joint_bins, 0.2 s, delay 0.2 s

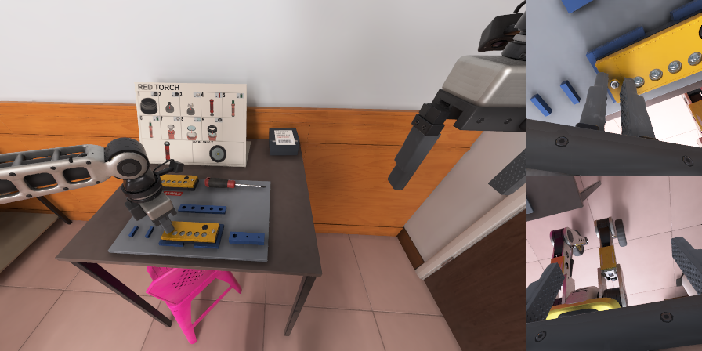R joints 129 57 -92 123 -55 103 -110, 301 -205 313, 0 0 -100, 0 -100 0, 110. L joints 82 64 -95 116 82 -80 14, 386 268 53, 0 0 -100, -62 -78 0, 14. Torso joints 380. Base. Camera 124 5 461, 75 5 -66, 6 -100 0

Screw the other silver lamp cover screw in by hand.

128 128 128 128 128 128 128 255 123 128 134 128 127 125 219 33 128 128 128 128
